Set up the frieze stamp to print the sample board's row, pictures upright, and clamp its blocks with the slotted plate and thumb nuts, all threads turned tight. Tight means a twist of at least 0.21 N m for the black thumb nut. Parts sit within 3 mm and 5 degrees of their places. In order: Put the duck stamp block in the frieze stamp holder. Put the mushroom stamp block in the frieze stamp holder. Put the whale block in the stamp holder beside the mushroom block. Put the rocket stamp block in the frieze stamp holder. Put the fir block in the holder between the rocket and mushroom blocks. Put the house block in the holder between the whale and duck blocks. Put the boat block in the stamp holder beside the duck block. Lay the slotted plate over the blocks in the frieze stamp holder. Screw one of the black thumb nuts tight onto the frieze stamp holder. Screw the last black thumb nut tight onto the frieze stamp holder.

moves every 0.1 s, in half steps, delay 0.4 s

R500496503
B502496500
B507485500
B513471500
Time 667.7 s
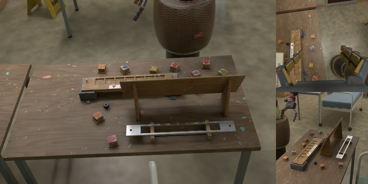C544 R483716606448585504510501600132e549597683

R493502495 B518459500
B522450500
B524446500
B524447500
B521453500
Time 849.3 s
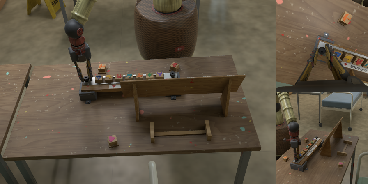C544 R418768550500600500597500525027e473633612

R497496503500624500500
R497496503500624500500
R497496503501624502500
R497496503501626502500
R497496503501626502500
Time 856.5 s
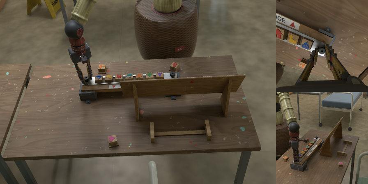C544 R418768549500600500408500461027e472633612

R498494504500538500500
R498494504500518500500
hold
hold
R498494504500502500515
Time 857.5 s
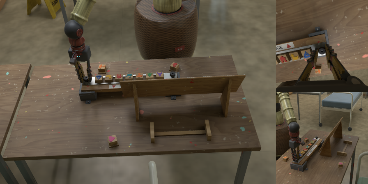C544 R418768549500600500402500518026e472633612

hold
hold
hold
hold
hold
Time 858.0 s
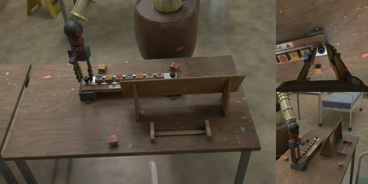C544 R418768550500600500402500519042e472633612

R501476504498500501500
R501454504496498501509
R500428506484490503500
R503416510469478503523
R502418511456470501500
R503430513450468501500
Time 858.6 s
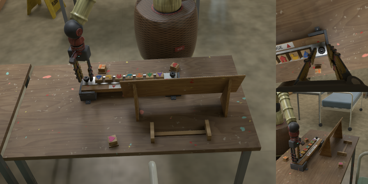C544 R418767550500600500402500519041e473633613

R500442513448466498524
R502444511445464494500
R501450510452468494512
R501460507464476494500
R501476504478486495500
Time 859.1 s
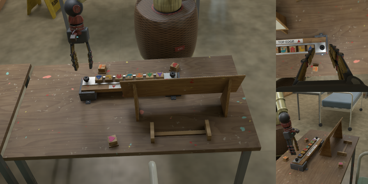C544 R418748551501596471400501499059e479619629

Re494524508
R501496502497498497500
hold
R503496503
hold
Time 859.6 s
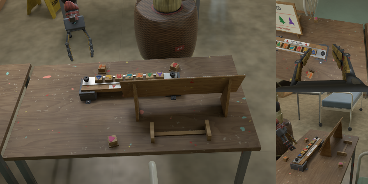C544 R418737553514580441403499475080e478619640

hold
hold
hold
hold
hold
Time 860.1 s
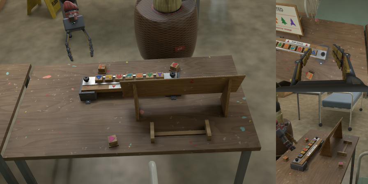C544 R418737553516579440403500474080e478620641

hold
hold
hold
hold
hold
